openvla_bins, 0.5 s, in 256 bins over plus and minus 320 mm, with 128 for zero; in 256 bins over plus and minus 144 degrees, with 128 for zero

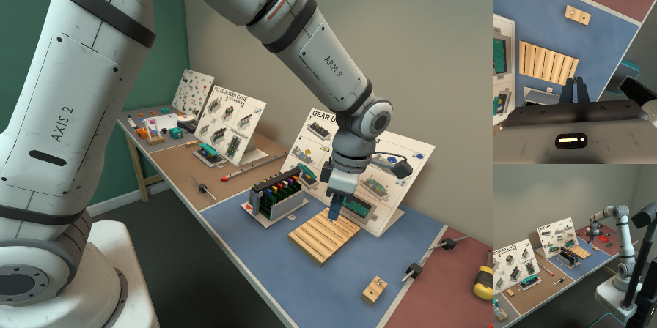R 197 108 504, -3 87 50, -48 43 -77, 8. Base. Camera 517, 3 -86 -51

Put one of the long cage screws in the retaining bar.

89 107 162 129 100 111 0 128 128 128
